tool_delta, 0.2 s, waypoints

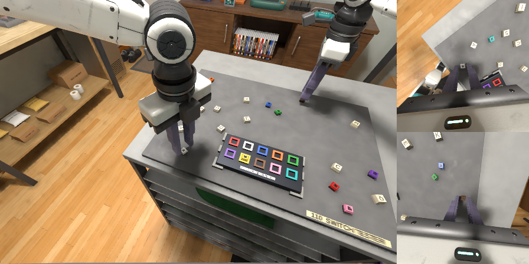R 336 362 441, 0 100 -1, 48 1 88, 25. L -38 362 245, 0 100 0, 74 0 68, 26. Base. Head 0 52. Camera 412, 0 79 62, 100 0 0

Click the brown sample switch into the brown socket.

R500500508500500500500 L500500500 B500500500
